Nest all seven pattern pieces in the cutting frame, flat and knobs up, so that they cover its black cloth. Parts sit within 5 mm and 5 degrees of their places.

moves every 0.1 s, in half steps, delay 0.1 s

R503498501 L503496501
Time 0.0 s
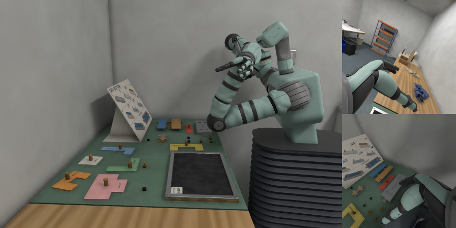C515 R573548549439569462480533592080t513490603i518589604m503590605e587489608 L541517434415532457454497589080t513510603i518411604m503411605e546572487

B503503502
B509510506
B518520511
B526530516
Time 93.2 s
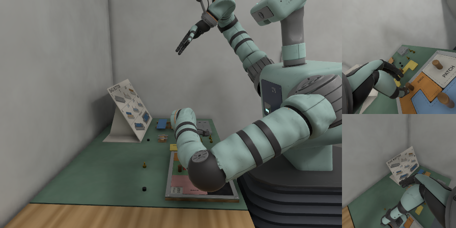C515 R509498476445570453466533588080t513490603i518589604m503590605e564471544 L515593481502596529495529405027t512480605i520441606m505441605e519568377

L504500597507462502500
L503500594507462502500
L503500581505466503500
L504500564503474503500
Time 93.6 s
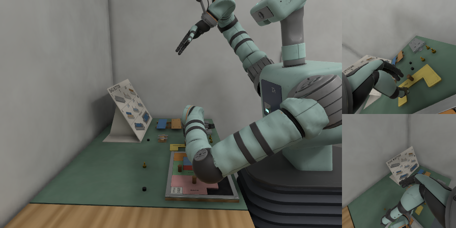C515 R509498476445570453466533588080t513490603i518589604m503590605e564471544 L515594502493594532521533408027t512480605i520441606m505441605e526575397

L503498535503486503500
L503498510503494501500
hold
L501496497
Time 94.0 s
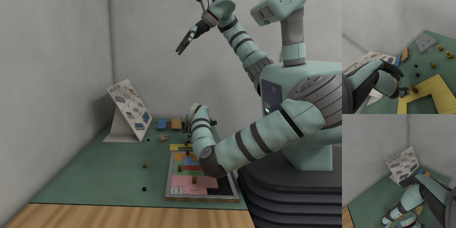C515 R509498476445570453466533588080t513490603i518589604m503590605e564471543 L515594509490594533529534411027t512480605i520441606m505441605e529577402

hold
hold
L501514502
L497530505
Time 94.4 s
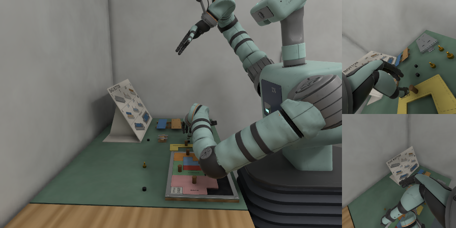C515 R509498476445570453466533588080t513490603i518589604m503590605e564471544 L515594509489594533529535411027t512480605i520441606m505441605e529577402

L499534504501500502500
L501530502
L500524500
L502518499
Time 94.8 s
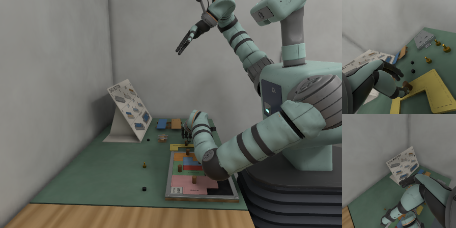C515 R509498476445570453466533588080t513490603i518589604m503590605e564471544 L514602511489594533529535411027t512480605i520441606m505441605e531579402

hold
L502500499
hold
Lt500495500i500506500m500505500
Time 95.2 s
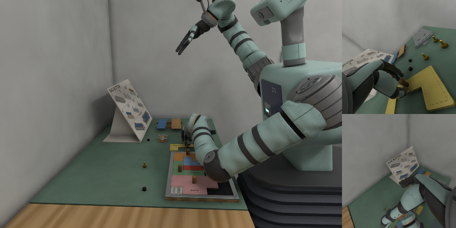C515 R509498476445570453466533588080t513490603i518589604m503590605e564471544 L514604511489594533529535411027t512480605i520441606m505441605e532580403

hold
Lt500495500i500506500m500505500
Lt500495500i500507500m500505500
Lt500496500i500506500m500505500
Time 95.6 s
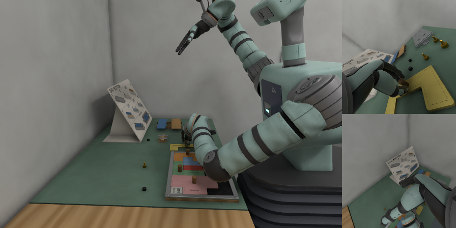C515 R509498476445570453466533588080t513490603i518589604m503590605e564471544 L514604511489594533529535411015t513475605i520448606m505447605e532580403

Lt500496500i500507500m500505500
Lt500500499i500502499m500505500
Lm500506500
Lt501495499i499505499m500501499
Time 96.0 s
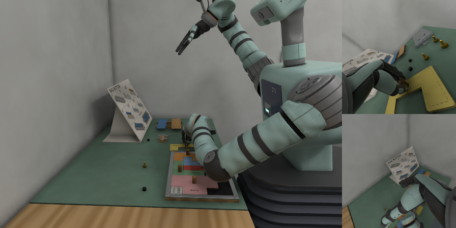C515 R509498476445570453466533588080t513490603i518589604m503590605e564471544 L514604511489594533529535411010t512475604i520451606m505452606e532580403

Lt501490498i499506498m500501498
Lt501488497i499507498m500501498
Lt501491498
L501488497498500501500
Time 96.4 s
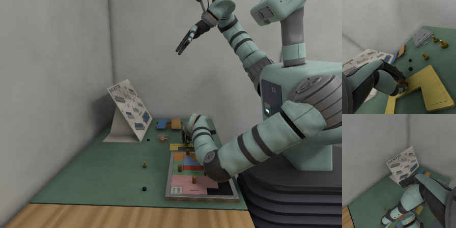C515 R509498476445570453466533588080t513490603i518589604m503590605e564471544 L514604511489594533529535411007t512472604i521452606m505452605e532580403

L501474497497500499500m500503499
L502462499497500499500e481476506
L502450499496500499500t502492498e468458506
L502458499496500499500t502491497e470460505
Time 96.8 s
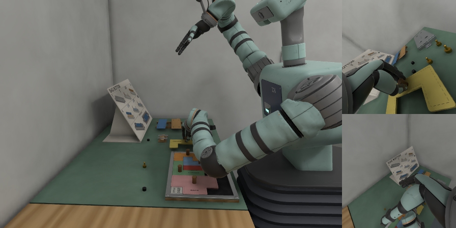C515 R509498476445570453466533588080t513490603i518589604m503590605e564471544 L514597511489595530529532410007t512472604i521453606m506452605e528574404

L503478497
L503492497
Li498506498
Lt501490497
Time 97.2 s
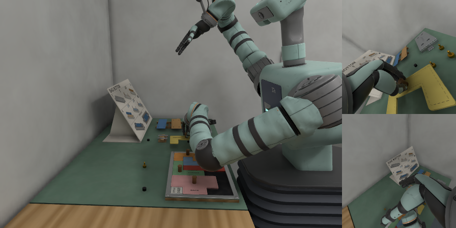C515 R509498476445570453466533588080t513490603i518589604m503590605e564471544 L515595511490595529529531410007t513472604i521453606m506452605e526572404

L503484491500504500500m499503498
L506462479500510500500
L511456463497520499500
L516472444497530499500t502489497i499507498m500503499
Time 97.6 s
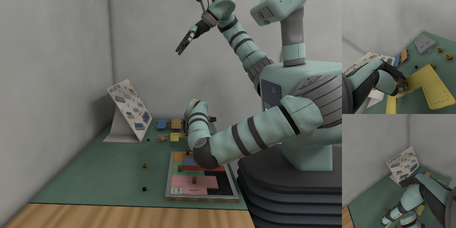C515 R509498476445570453466533588080t513490603i518589604m503590605e564471543 L516589507492595529522530407007t512472604i520452606m505453604e522569400

L519488435498536501500
L520494431498536501500
L522496430497538499500
L522498430497538499500
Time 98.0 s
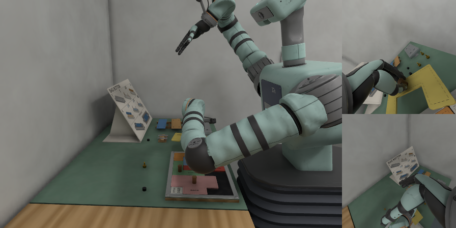C515 R509498476445570453466533588080t513490603i518589604m503590605e564471544 L520588492499596529496529404006t513471604i521453606m505452605e517564385

L522496430498538501500
L522496430498540501500
L522498430496540499500
L522498432496538499500
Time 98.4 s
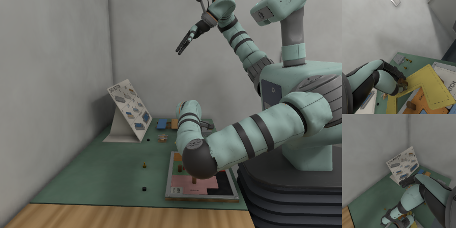C515 R509498476445570453466533588080t513490603i518589604m503590605e564471544 L525588477507596527469528409006t513471604i521453606m505452605e515561373

L522496432498538501500
L522496430498538501500
L522498432498538501500
L522498432498540501500
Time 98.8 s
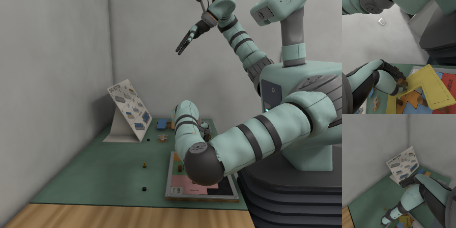C515 R509498476445570453466533588080t513490603i518589604m503590605e564471544 L529588462512596523444526421006t513471604i521453606m505452605e517560363

L522498432498540501500
L522498432498538501500
L522498432496538501500
L520498433496538501500
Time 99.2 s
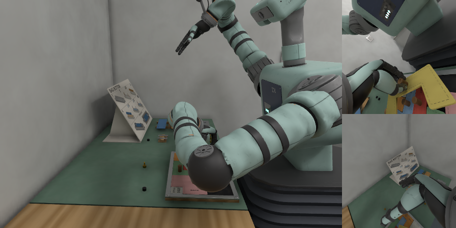C515 R509498476445570453466533588080t513490603i518589604m503590605e564471544 L534588447517597518424524440006t513471604i521453606m505452605e518557356

L520498433498538501500
L522498432499538503500
L521508434499538503500i497508497
L521526441498534501500
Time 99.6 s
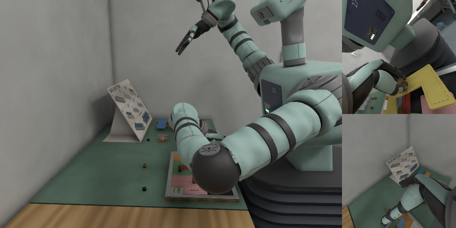C515 R509498476445570453466533588080t513490603i518589604m503590605e564471544 L538589432519597513410523464006t513471604i521453606m505452605e519555350

L516540457498526501500
L510546478498514501500
L506536492
L503516497500502500500
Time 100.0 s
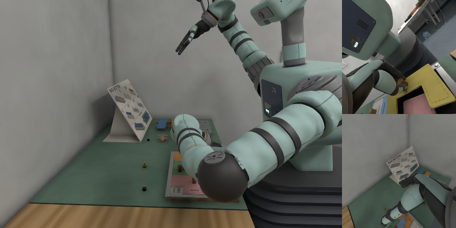C515 R509498476445570453466533588080t513490603i518589604m503590605e564471544 L540598426520597510406522475006t512472604i520453606m505453605e522559348

hold
hold
L502500499497504503500
L503506501496506506500
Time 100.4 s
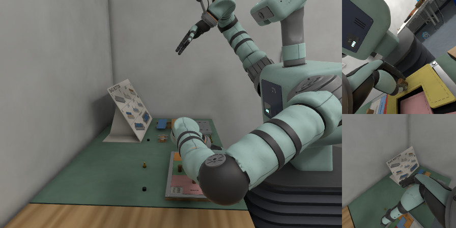C515 R509498476445570453466533588080t513490603i518589604m503590605e564471544 L540599425520598509405521476006t512472604i520453606m505453605e522559348

L503506501496506506500
L503506501497506503500
L503506501
L502506499
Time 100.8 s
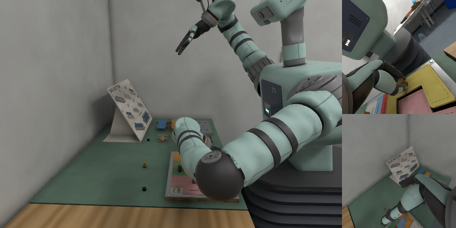C515 R509498476445570453466533588080t513490603i518589604m503590605e564471544 L540601426518598506404519480006t512472604i520453606m505453605e521559351

L500502500
L497500503
L497500505
L499500504
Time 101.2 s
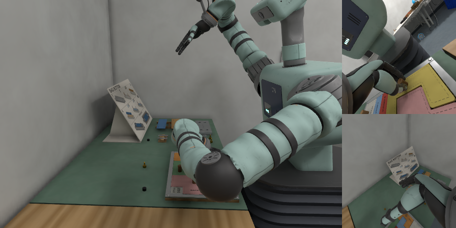C515 R509498476445570453466533588080t513490603i518589604m503590605e564471544 L539602426518598506404519480006t512472604i520453606m505453605e521559351

L502502499
L505504496t501492498i499506498m500502500
Lt500497499i500502499m500501500
Lt500501500i500499500m500499500
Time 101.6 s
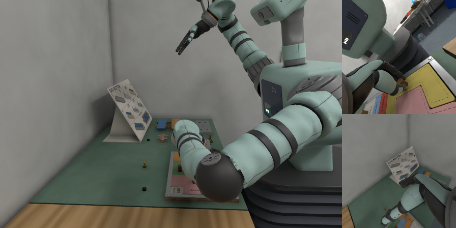C515 R509498476445570453466533588080t513490603i518589604m503590605e564471544 L540602426518598506404519480008t512473605i520451606m505452605e521560351

Lt500501500i500498500
Lt500502500i499498500m500498500
Lt500502500i499498500m500497500
Lt501506500i500493500m500494500
Lt501508500i500490500m500490500
Lt501505500m500492500
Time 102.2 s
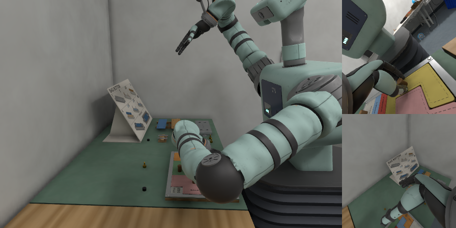C515 R509498476445570453466533588080t513490603i518589604m503590605e564471544 L540603426518598506404519480020t513478605i520445606m505446605e521560351

Lt500503500i500495499
Li500499499
hold
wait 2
L502472499
